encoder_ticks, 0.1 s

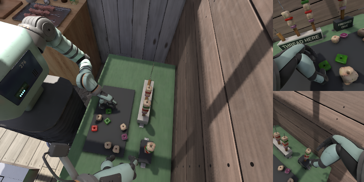R joints 93 80 -59 98 -97 74 -160, 545 -211 373, -8 41 -91, 98 18 0, 19, tips 13 17 104, 13 62 105, 5 36 62. L joints 20 23 -42 130 31 -102 110, 396 41 39, 11 -44 -89, -97 -24 0, 26, tips 13 -13 91, 13 -66 91, 5 -37 62. Torso joints 235. Base. Camera 566 -229 751, -4 51 -86, 98 17 6
3109,2962,1372,3160,948,2887,228,19,13,17,104,13,62,105,5,36,62,2270,2307,1571,3523,2395,884,3302,26,13,-13,91,13,-66,91,5,-37,62,235,0,0,2048

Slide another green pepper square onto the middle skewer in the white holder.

3110,2962,1372,3160,948,2887,228,19,13,17,104,13,61,105,5,36,61,2274,2307,1537,3487,2348,932,3312,21,13,-17,91,14,-62,91,5,-37,62,235,0,0,2048
